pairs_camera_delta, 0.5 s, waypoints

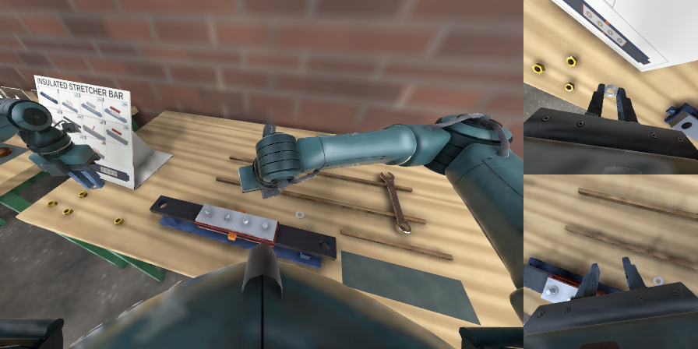R -3 26 460, -13 24 96, 97 -18 18, 42. L -484 26 501, 0 70 71, 100 -4 4, 22. Base. Head 0 46. Camera 453, 0 -70 -72

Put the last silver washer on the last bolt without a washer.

R: position x=+111 y=+56 z=+19 rotation rx=-28.6 ry=+5.3 rz=-5.4 | L: position x=+173 y=+9 z=-40 rotation rx=+0.0 ry=+0.1 rz=-0.2 grip=-22 | base forward=+0 left=+0 turn_left=+0.0
